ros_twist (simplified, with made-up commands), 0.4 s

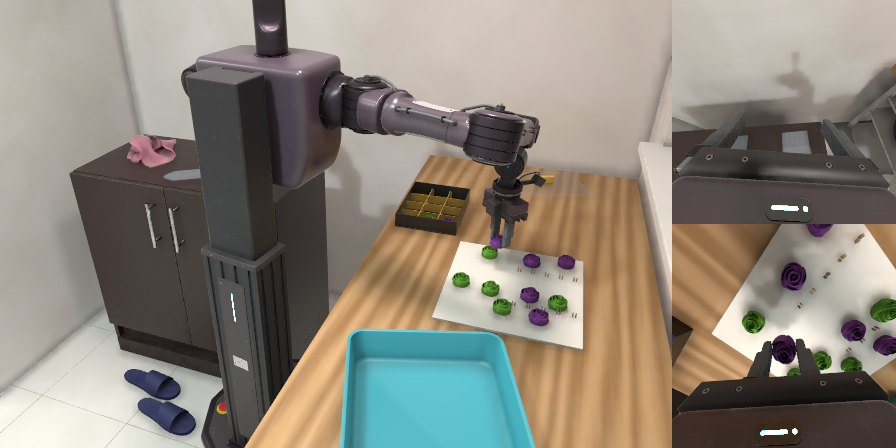R 281 -494 99, 1 0 -100, -57 -82 0, 33. L 570 345 234, 73 18 -66, 8 -98 -18, 110. Base. Camera -956 -776 809, 75 46 -48, 51 -86 -2

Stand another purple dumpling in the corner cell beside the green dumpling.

right_twist: {linear: {x: 0.114, y: 0.256, z: 0.001}, angular: {x: 0.00, y: 0.00, z: -0.01}}
right_gripper: {position: 0.033}
left_twist: {linear: {x: 0.002, y: 0.000, z: -0.001}, angular: {x: 0.00, y: 0.00, z: 0.00}}
left_gripper: {position: 0.110}
cmd_vel: {linear: {x: 0.000, y: 0.000}, angular: {z: 0.000}}
